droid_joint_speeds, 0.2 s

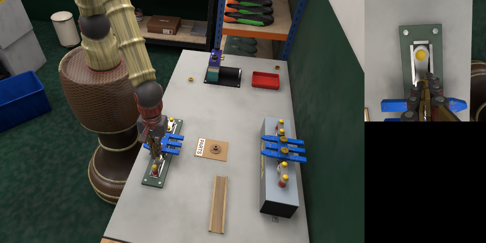R joints 51 17 37 90 0 36 -137, 378 -426 879, 1 0 -100, -100 7 -1, 0. Torso joints 222. Base. Camera 562 -970 1623, -11 69 -72, 99 16 0

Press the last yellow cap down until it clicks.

[-0.02, -0.22, -0.05, 0.13, 0.02, 0.11, 0.01, 0.70, 0.001, 0.000, 0.000, 0.00]
